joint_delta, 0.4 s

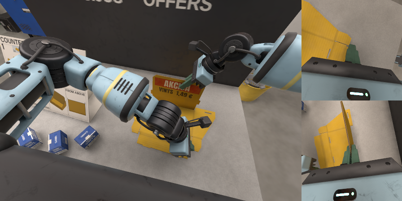R joints 117 30 -92 89 -75 61 -30, 562 -39 944, 5 51 -86, 100 -9 0, 2. L joints 115 14 -108 117 -113 44 23, 354 -95 849, 2 -53 -85, -100 -4 -1, 0. Torso joints 401. Base. Head 12 52. Camera 189 16 1299, 60 13 -79, 21 -98 0

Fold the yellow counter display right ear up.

R499500500500499499500498 L509466497488548486427501 B500500500
